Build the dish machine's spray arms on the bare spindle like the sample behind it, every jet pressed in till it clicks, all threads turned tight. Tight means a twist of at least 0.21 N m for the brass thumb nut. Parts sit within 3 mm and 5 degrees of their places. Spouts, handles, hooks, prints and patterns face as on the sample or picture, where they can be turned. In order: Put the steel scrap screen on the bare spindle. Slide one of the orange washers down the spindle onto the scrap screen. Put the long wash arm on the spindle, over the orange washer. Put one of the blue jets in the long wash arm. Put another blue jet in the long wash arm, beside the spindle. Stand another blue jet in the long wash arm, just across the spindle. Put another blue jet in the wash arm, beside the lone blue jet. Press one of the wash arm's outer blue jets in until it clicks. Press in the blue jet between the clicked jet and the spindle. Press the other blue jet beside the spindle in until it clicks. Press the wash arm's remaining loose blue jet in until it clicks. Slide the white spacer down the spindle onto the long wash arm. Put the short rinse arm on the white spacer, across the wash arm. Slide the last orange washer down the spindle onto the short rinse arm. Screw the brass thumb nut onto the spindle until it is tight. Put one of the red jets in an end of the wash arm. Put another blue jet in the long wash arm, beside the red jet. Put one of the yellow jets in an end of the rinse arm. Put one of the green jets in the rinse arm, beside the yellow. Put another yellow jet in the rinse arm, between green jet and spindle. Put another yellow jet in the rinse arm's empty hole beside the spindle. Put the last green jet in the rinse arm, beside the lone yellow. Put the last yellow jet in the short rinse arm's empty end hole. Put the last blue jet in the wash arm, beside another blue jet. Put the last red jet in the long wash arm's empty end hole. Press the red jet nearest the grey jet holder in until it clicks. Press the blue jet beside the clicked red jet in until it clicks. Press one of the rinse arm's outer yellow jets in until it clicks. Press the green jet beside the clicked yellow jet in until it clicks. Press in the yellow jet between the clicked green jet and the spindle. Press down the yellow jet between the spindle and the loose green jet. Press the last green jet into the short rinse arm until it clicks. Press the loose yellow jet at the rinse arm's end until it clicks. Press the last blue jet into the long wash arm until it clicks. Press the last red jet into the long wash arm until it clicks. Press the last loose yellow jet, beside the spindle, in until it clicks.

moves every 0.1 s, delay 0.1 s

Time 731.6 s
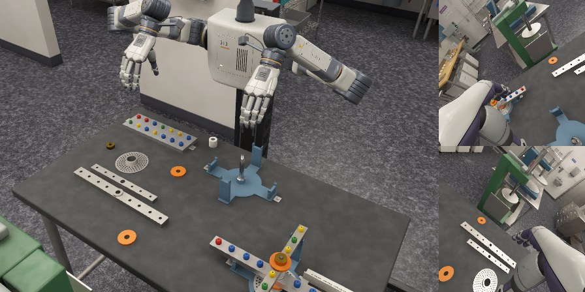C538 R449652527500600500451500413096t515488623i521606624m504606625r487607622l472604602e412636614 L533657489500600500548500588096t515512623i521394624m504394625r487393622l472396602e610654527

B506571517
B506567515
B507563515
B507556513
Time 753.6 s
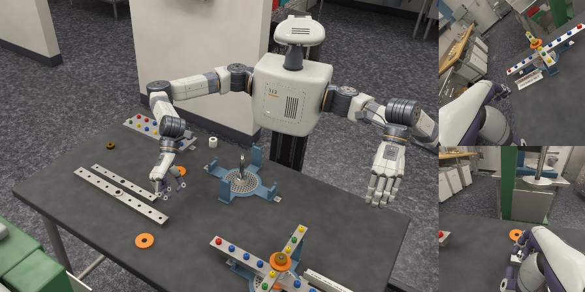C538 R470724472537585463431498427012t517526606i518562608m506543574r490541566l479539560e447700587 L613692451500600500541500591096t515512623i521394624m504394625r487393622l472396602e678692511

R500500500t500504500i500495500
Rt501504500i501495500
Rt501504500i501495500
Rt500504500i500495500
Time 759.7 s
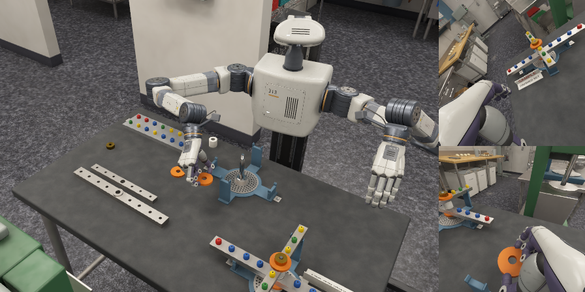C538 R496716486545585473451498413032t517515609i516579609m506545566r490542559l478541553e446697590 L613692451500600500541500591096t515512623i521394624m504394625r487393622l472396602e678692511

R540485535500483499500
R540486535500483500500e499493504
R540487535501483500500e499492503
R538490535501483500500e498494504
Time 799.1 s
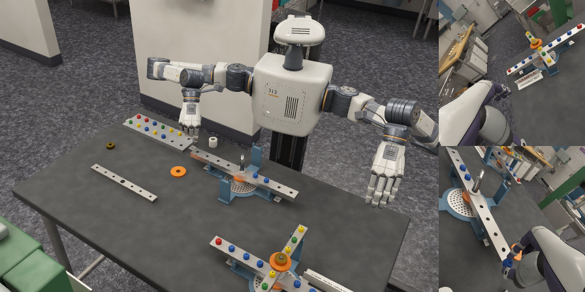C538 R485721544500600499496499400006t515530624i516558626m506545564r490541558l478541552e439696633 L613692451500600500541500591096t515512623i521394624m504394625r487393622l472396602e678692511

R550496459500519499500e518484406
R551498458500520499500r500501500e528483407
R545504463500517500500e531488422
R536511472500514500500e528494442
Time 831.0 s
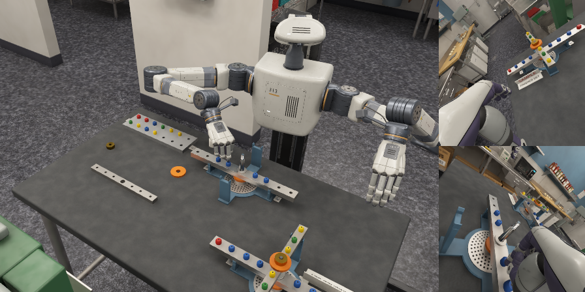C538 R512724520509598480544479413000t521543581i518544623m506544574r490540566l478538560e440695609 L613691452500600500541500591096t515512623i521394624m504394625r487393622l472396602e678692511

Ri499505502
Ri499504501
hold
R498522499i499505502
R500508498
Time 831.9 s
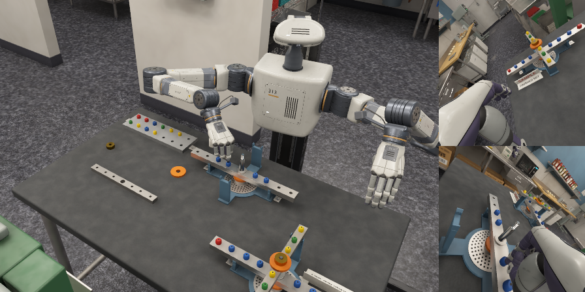C538 R512723520508598484544482412000t521544581i517548625m506544574r490540566l478538560e440694607 L612692451500600501541500591096t515512623i521394624m504394625r487393622l472396602e678692511

R510465495i500499500e506479486
R519462487
R531468479
R540481474
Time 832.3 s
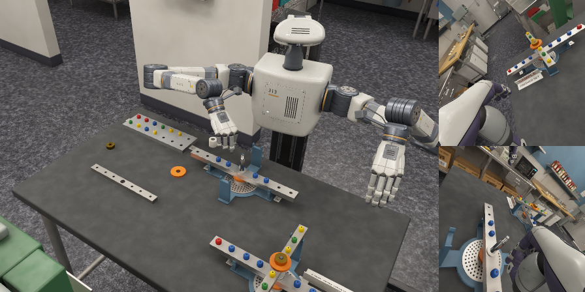C538 R516711518508598484544482412000t521544581i517549625m506544574r490540566l478538560e442687602 L612692451500600500541500591096t515512623i521394624m504394625r487393622l472396602e678692511

R543501474
R540520476
R530532481e516508470
R518536488e508511483
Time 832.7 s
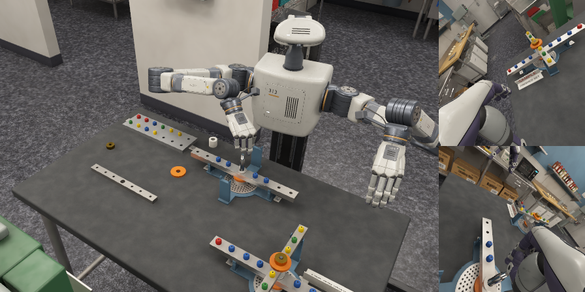C538 R531709508507599485544483412000t521544581i517548624m506544574r490540566l478538560e450683585 L613692451500600500541500591096t515512623i521394624m504394625r487393622l472396602e678692511

R508531495
R502522499
R500514500
R499509500
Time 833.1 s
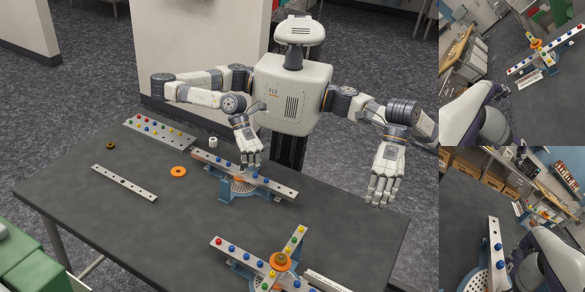C538 R535720505508598484544483412000t521544581i517548624m506544574r490540566l478538560e452687580 L613692451500600500541500591096t515512623i521394624m504394625r487393622l472396602e678692511

R500510500
R499514500
R499518500
R497522501
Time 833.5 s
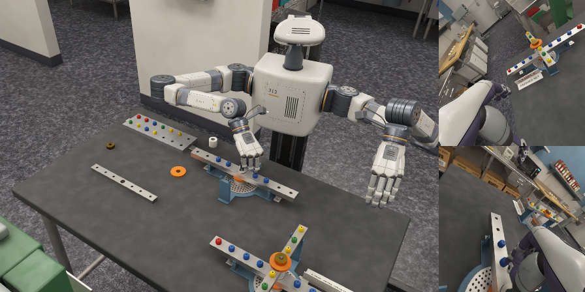C538 R535724504508598484544482412000t521544581i517547624m506544574r490540566l478538560e452689580 L613692451500600500541500591096t515512623i521394624m504394625r487393622l472396602e678692511

R496527501
R496530500
R497532500i500502501
R497532499
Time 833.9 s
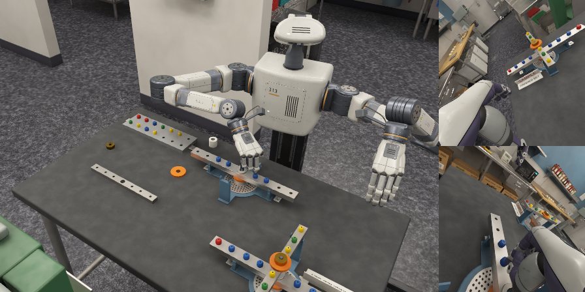C538 R535724505509598480544478413000t521544581i517548624m506544574r490540566l478538560e451691581 L613691452500600500541500591096t515512623i521394624m504394625r487393622l472396602e678692511

hold
hold
Ri500501500
R497529499
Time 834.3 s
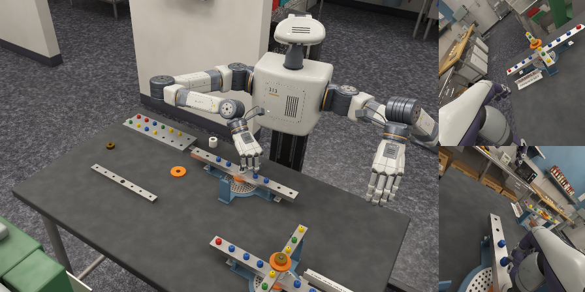C538 R535724505510597479544477413000t521544581i517548625m506544574r490540566l478538560e451692581 L613691452500600500541500591096t515512623i521394624m504394625r487393622l472396602e678692511

R499517499i500501500
R499503496500500500500i500499500 L498503495
R499503495
Ri500498499 L499501498
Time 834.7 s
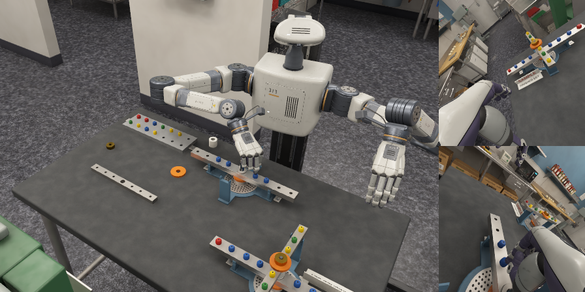C538 R535724504510597480544477413000t521544581i517547624m506544574r490540566l478538560e451691581 L613692451500600500541500591096t515512623i521394624m504394625r487393622l472396602e678692511

Ri499502501
hold
R499502499502500501500i500499500
R499498498505500502500
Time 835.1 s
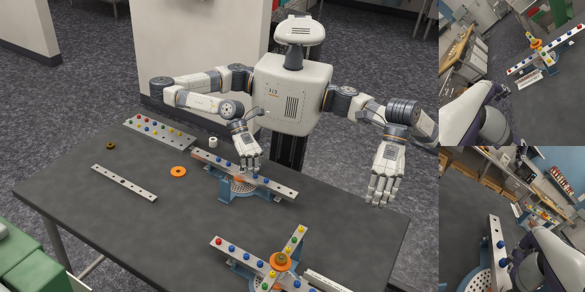C538 R535724504510597479544477413000t521544581i517547624m506544574r490540566l478538560e451692581 L613692451500600500541500591096t515512623i521394624m504394625r487393622l472396602e678692511

R500495499506501503500i500501500
R501491500i500502501
R505490499i500502501
R513491493i500502501
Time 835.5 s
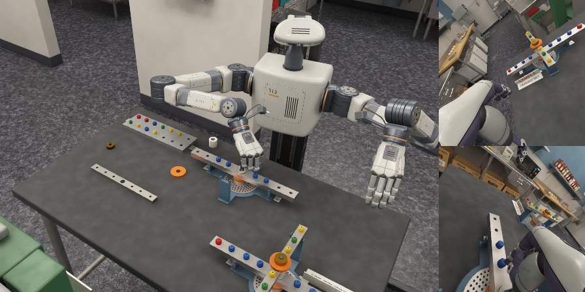C538 R535722504508599485544483412000t521544581i518546624m506544574r490540566l478538560e452689579 L613692451500600500541500591096t515512623i521394624m504394625r487393622l472396602e678692511

R521496487
R525504484e519495477
R520510488
R511510494
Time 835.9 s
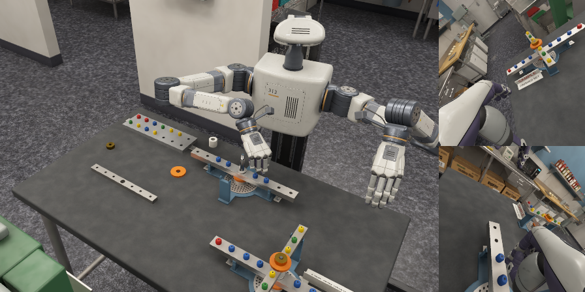C538 R542721499507599485544483412000t521544581i518548624m506544574r490540566l478538560e457687573 L613692451500600500541500591096t515512623i521394624m504394625r487393622l472396602e678692511

R503510499500500500500
R499514500
R498518500
R497525501i499501500
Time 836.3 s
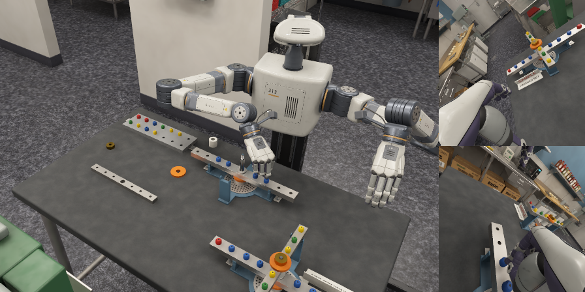C538 R544724498508598484544482412000t521544581i518547624m506544574r490540566l478538560e459688570 L613692451500600500541500591096t515512623i521394624m504394625r487393622l472396602e678692511

R496530501
R496533501i499502501
R496535500
R499502496501500500500i499503501
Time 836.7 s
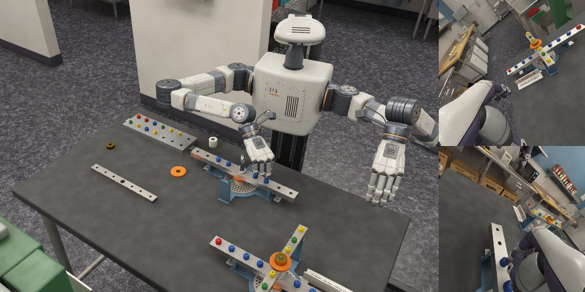C538 R544724499509598481544478413000t521544581i517547624m506544574r490540566l478538560e458690571 L613691452500600500541500591096t515512623i521394624m504394625r487393622l472396602e678692511

R499503495i499501500
hold
Ri500499500
Ri500501500
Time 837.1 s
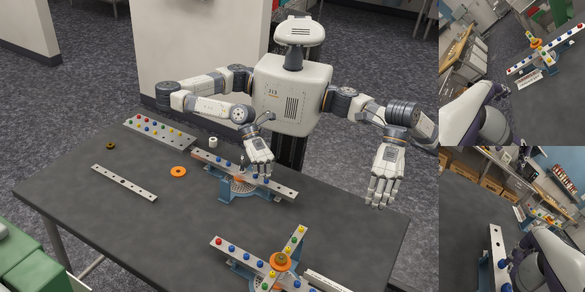C538 R544724497510598481544479413000t521544581i517547624m506544574r490540566l478538560e458691571 L613692451500600501541499591096t515512623i521394624m504394625r487393622l472396602e678692511

hold
R500496501i500499500
R500485503
R500475504e499485503
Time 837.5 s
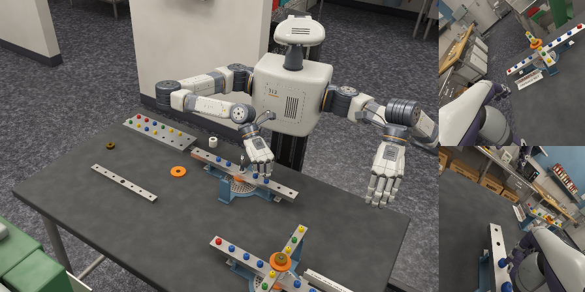C538 R544724498509598482544480412000t521544581i517548624m506544574r490540566l478538560e458690571 L613692451500600500541500591096t515512623i521394624m504394625r487393622l472396602e678692511

R500472503i499500500e501483502
R500480501i500501500e500487502
hold
hold
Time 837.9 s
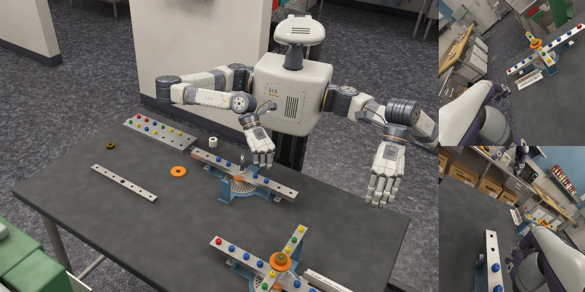C538 R544715499509598482544479413000t521544581i517547624m506544574r490540566l478538560e458685572 L613692451500600500541500591096t515512623i521394624m504394625r487393622l472396602e678692511

R500500500i500502501
Ri500502501
hold
Rt500501504i499505502
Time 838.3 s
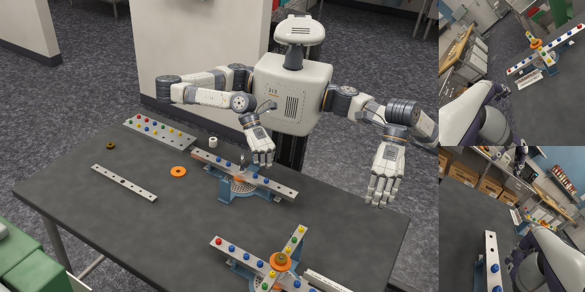C538 R544714499509598482544480413000t521544581i518548624m506544574r490540566l478538560e458685572 L613692451500600500541500591096t515512623i521394624m504394625r487393622l472396602e678692511

Rt498496522i497521504
Rt496476540i497541503
Rt495452538i498551499l501501500
Rt496449521i500541496
Rt498466504
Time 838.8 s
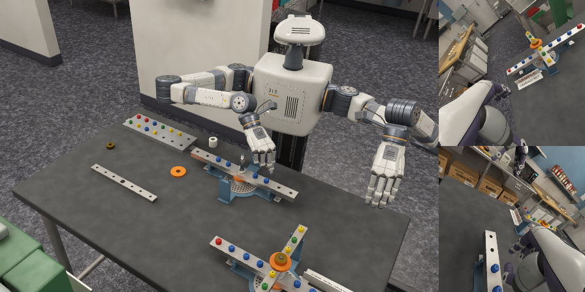C538 R544714499509598482544480413024t517524620i515582629m506544574r490540566l478539560e458684572 L613692451500600500541500591096t515512623i521394624m504394625r487393622l472396602e678692511

Rt499485497
hold
Rt500497499
hold
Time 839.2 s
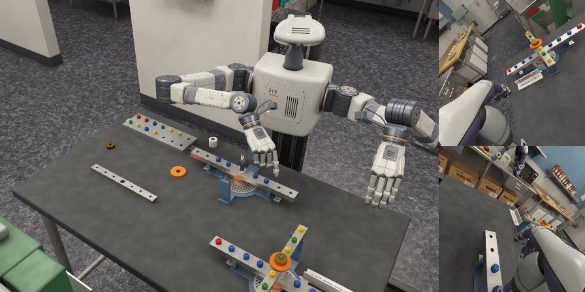C538 R544714499509598482544480413070t515489623i515605624m506544574r490540566l479539560e458685572 L613692451500600500541500591096t515512623i521394624m504394625r487393622l472396602e678692511

Rt500503501i500496501
R493497508501499499500t500518502i500482502
R485494520503498497500i500482502
R474494534506497495500t500514500i500486500
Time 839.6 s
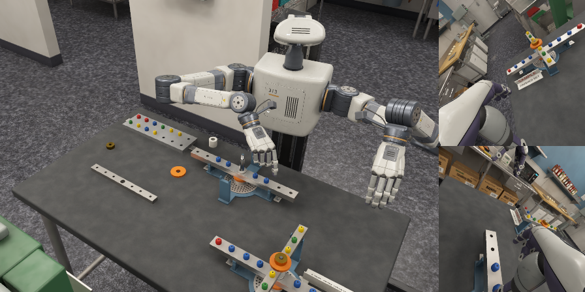C538 R543714500510598483544480413056t515497625i515594625m506544574r490540566l479539560e458685572 L613692451500600500541500591096t515512623i521394624m504394625r487393622l472396602e678692511

R467498545509496494500t500510500i500489500
R462503550510496494500t500503500i500498500
R462507551511496494500t501519499i501482499m500500499r500500498l500500499e470514556
R462510551511495493500t500504500i500495500m501500500r500500499l501500500e475514559
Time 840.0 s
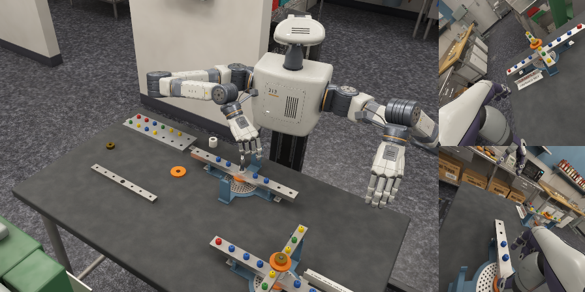C538 R531713517518598493547485413039t515509625i515583625m506544574r490540566l479539560e448688588 L613692451500600500541500591096t515512623i521394624m504394625r487393622l472396602e678692511

R463510551510495493500t500503500
R462512551510495493500t499498500m500500501r500500501
R462514550510495494500
R462517550511495494500
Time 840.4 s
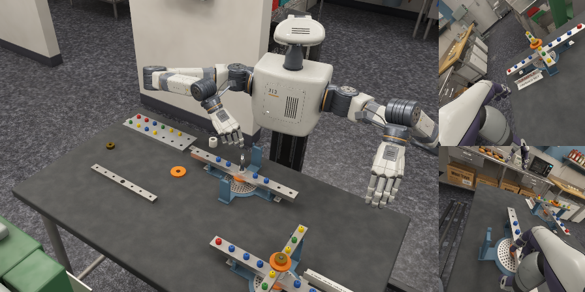C538 R518717537527596506551491414030t515515625i515577625m506543574r490540566l479539560e440694611 L613692451500600500541500591096t515512623i521394624m504394625r487393622l472396602e678692511

R463518550511495494500
R464521549511496493500
R464525547510496494500
R471529539508496495500
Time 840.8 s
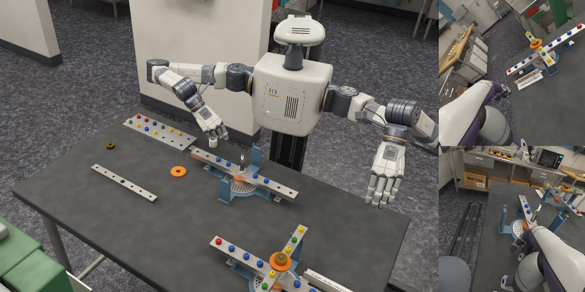C538 R505724557535592520555497416029t515516624i515577625m506543574r490540566l479539560e439699635 L613692451500600500541500591096t515512623i521394624m504394625r487393622l472396602e678692511

R480530526505497497500
R490523513503498498500
R495513505
R499504501501500500500
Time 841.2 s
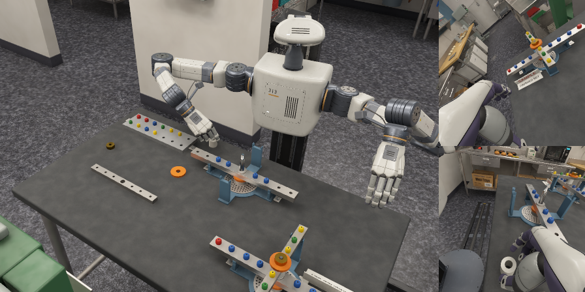C538 R499734567538588527558500418029t515516624i515577625m506543574r490540566l479539560e442699650 L613692451500600500541500591096t515512623i521394624m504394625r487393622l472396602e678692511

hold
hold
R500509499t500506500i500495500
R501516498
R501516498i500495500
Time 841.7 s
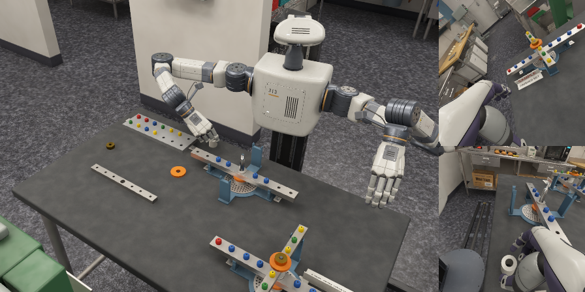C538 R499735567538588527558500418028t515517624i515577625m506543574r490540566l479539560e442699650 L613692451500600500541500591096t515512623i521394624m504394625r487393622l472396602e678692511

R501509499t500504500i499495500
Rt500504500i499495500
Rt500504500i500495500
Rt500504500i500494500
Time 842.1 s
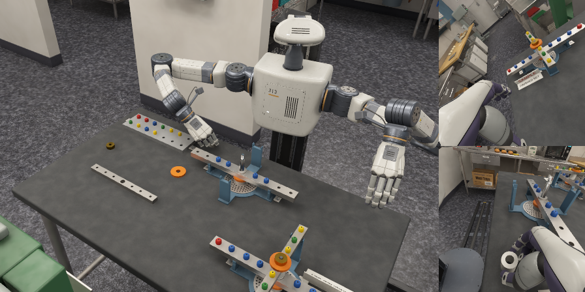C538 R499739566538588527558500418018t515523624i515570626m506543574r490540566l479539560e442700650 L613692451500600500541500591096t515512623i521394624m504394625r487393622l472396602e678692511

Rt500502499i500497499
Rt501508498i501491498m500500498r500500498l500500499
R500498500t501514496i502486496m500500497r500500497l500500497
R501489498t501516496i502485496m500500497
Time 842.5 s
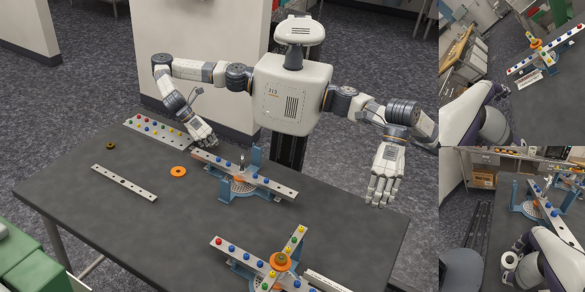C538 R499739566538588527558500418016t515525624i515568625m506543574r490540566l479539559e442700650 L613692451500600500541500591096t515512623i521394624m504394625r487393622l472396602e678692511

R503478494500502500500t501516496i502485496m500500497r500500497l501500497
R508469483500506500500m500500497r500500497l501501498
R514465472500511500500m500500497l501501498
R518464463500514500500m500500497r500500497l500500498e493495463 Le500501500
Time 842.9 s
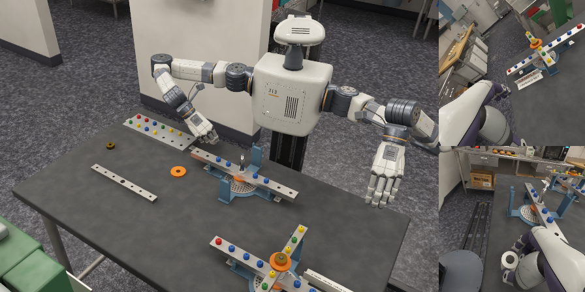C538 R500733564539588526555500417014t515526624i515567625m506544570r490540562l479540556e442700648 L613692451500600500541500591096t515512623i521394624m504394625r487393622l472396602e678692511

R520466459500515500500e495492460
R521468459500516500500m500500497r500501497l500500498
R522469458500516500500
R522470458500517500500t503515497m500500497r500501498l500501498
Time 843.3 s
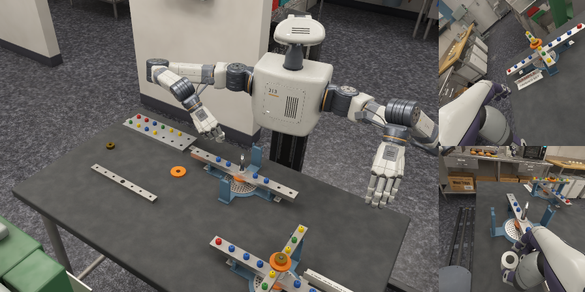C538 R507720549543589518539501408014t514526624i515567625m506544567r490540559l479540554e439697633 L613692451500600500541500591096t515512623i521394624m504394625r487393622l472396602e678692511

R522471457500517500500
R522473456499517500500
R523475455499517500500t502515496m500501498r499501499l500501499
R524478454500518500500e513476453
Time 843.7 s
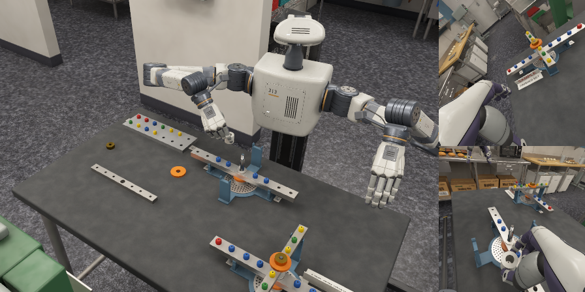C538 R515709532545589509518501402014t516526624i515567625m506544564r490541557l479541552e439692614 L613692451500600500541500591096t515512623i521394624m504394625r487393622l472396602e678692511

R523483455500518499500
R519495464500515500500r500502499
R513507475499510500500
R506510488499505500500
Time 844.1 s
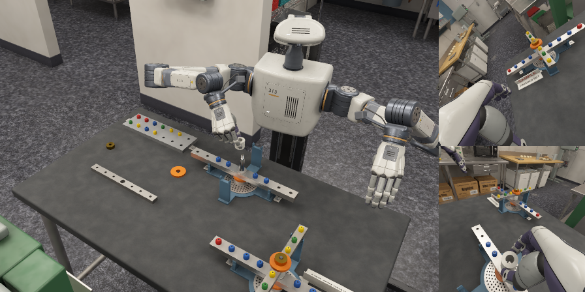C538 R523702515547588499496501400014t516526624i515567625m506545562r490542556l478542551e444684597 L613692451500600500541500591096t515512623i521394624m504394625r487393622l472396602e678692511

hold
R500501500500501500500
hold
hold
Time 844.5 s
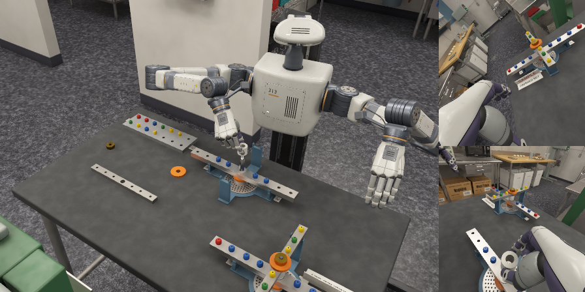C538 R524705512546588496492500400014t516526624i515567625m506545562r490543556l478542551e445684594 L612692451500600500541500591096t515512623i521394624m504394625r487393622l472396602e678692511

hold
R500510500
R501518499
R501524499
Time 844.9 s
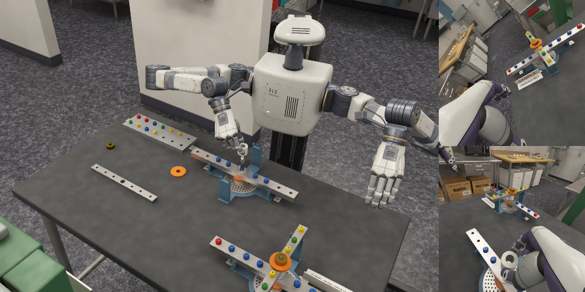C538 R524705512546589496491500400014t516526624i515567625m506545562r490543556l478542551e445684594 L613692451500600500541500591096t515512623i521394624m504394625r487393622l472396602e678692511

R500522499
R500527500
R500532501e497513503
R500530500e497512503
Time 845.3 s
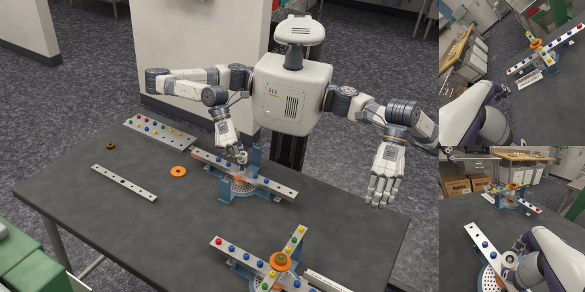C538 R524715511546589496491500400014t516526624i515567625m506545562r490543556l478542551e445689594 L613692451500600500541500591096t515512623i521394624m504394625r487393622l472396602e678692511

R499522500e498507503
R500511500
hold
hold
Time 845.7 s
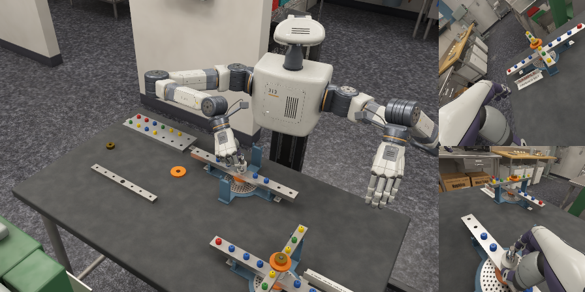C538 R524724511546588496491500400014t516526624i515567625m506545562r490543556l478542551e444692595 L613692451500600500541500591096t515512623i521394624m504394625r487393622l472396602e678692511

hold
R500500500t501511497i502488497
R499499500t500504499i500496499
R499498500t500499500i500501500
R498496500t500497500i500503500
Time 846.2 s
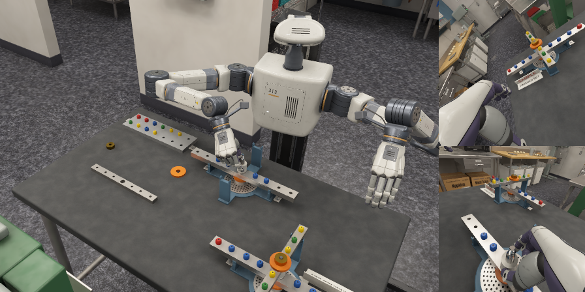C538 R524724511546589496491500400015t516526624i515568625m506545562r490543556l478542551e444692595 L613692451500600500541500591096t515512623i521394624m504394625r487393622l472396602e678692511

R493488500t500495500i500505500
R489478501t500492500i500507500m500499505r500498504l500498504
R485471501t500494500m500499506r500499503l500499503
R482471501t500497500i500503500m500500506r500498507l501498506
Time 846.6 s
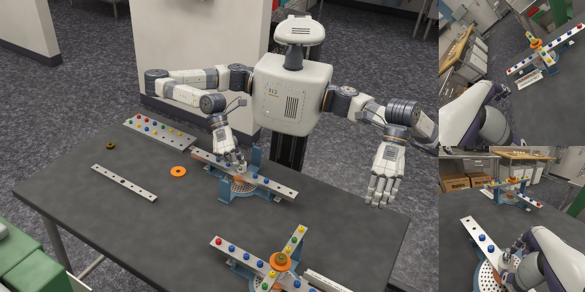C538 R522720511546589496491500400023t515521624i515573626m506544563r490543557l478541552e444691596 L613692451500600500541500591096t515512623i521394624m504394625r487393622l472396602e678692511

R468480499500503501500m500500506r500500504
R454491497501506502500m500500506r500500504l500500503
R442501496501509503500r500500502l500500502e491502529
R438507497501509503500r500500502l500500502
